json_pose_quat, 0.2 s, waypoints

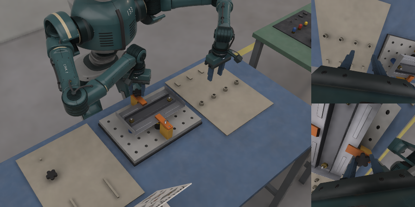R 286 -26 974, -1 1 -100, -72 -70 0, 38. L 444 274 1024, 0 0 -100, 0 -100 0, 50. Base. Camera 1122 -622 1971, -53 45 -72, 62 78 3
{"right": {"position": [0.286, -0.026, 0.974], "rotation": [0.004, -0.921, 0.390, 0.007], "gripper": 0.038}, "left": {"position": [0.444, 0.274, 1.024], "rotation": [0.000, 1.000, 0.001, 0.001], "gripper": 0.050}, "base": [0.000, 0.000, 0.000]}

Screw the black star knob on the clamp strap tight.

{"right": {"position": [0.287, -0.026, 0.974], "rotation": [0.004, -0.915, 0.402, 0.007], "gripper": 0.052}}
